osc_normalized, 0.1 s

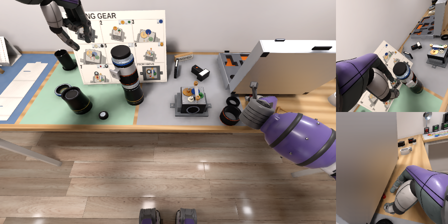R 510 -361 58, 75 0 -67, -1 -100 0, 18, tips 15 23 125, 15 69 126, 6 44 74, -10 40 66. L 481 220 323, 0 0 -100, -87 50 0, 11, tips 15 -28 124, 15 -65 126, 6 -44 74, -10 -40 66. Base. Head 0 57. Camera 138 0 524, 54 0 -84, 0 -100 0

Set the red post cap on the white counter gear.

[0.002, -0.007, -0.003, 0.001, -0.011, -0.008, 0.73, 0.000, -0.011, -0.003, 0.000, 0.000, 0.000, 0.000, 0.000, 0.000, 0.000, 0.000, 0.000, 0.000, 0.000, 0.000, 0.000, 0.000, 0.000, 0.76, 0.000, 0.000, 0.000, 0.000, 0.000, 0.000, 0.000, 0.000, 0.000, 0.000, 0.000, 0.000, 0.000, 0.000, 0.000, 0.000, 0.000]
